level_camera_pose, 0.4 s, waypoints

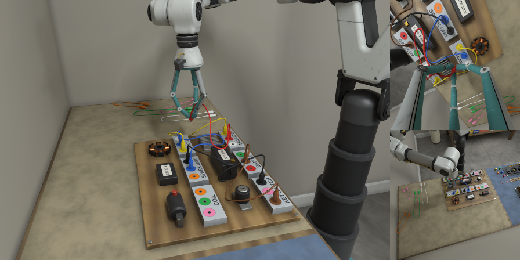R -11 353 821, 4 100 -3, -69 5 73, 7, tips 0 -9 198, 5 6 199, -13 3 199. Base. Camera 474, 0 44 90, 100 0 0
R497588455504600497431505573007t500500500i500500500m500500500 B500500500

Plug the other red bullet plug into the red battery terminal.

R512588443516598507405514527000t500511496i486488493m517492494
